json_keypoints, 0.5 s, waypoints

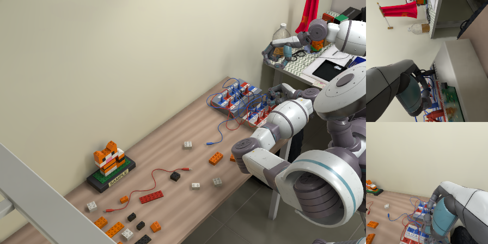R 636 -397 272, -1 57 -82, 100 1 0, 7, tips 25 39 133, 26 77 135, 9 54 93. L 649 -406 67, 73 50 -47, -60 79 -8, 0, tips 24 -45 134, 27 -69 137, 9 -56 79. Camera -244 1157 1560, 50 -54 -68, -74 -67 -1
{"right": {"points": [636.5, -465.4, 370.6, 622.5, -396.9, 272.2, 649.3, -396.7, 272.2], "thumb": [24.5, 38.7, 132.9], "index": [26.4, 77.5, 135.4], "middle": [8.6, 54.3, 93.0]}, "left": {"points": [561.2, -466.5, 123.1, 642.6, -398.3, 66.2, 654.6, -414.2, 67.9], "thumb": [23.7, -44.9, 133.9], "index": [27.0, -69.1, 136.9], "middle": [9.0, -56.0, 78.5]}}

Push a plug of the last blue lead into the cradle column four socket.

{"right": {"points": [636.9, -466.0, 370.3, 622.7, -397.5, 271.9, 649.8, -397.3, 271.9], "thumb": [24.5, 37.9, 133.3], "index": [26.4, 77.3, 135.5], "middle": [8.6, 54.4, 93.2]}, "left": {"points": [563.2, -466.7, 121.0, 644.7, -397.9, 65.0, 656.8, -413.9, 66.5], "thumb": [24.7, -54.3, 129.4], "index": [29.1, -58.0, 130.9], "middle": [9.0, -56.0, 78.2]}}
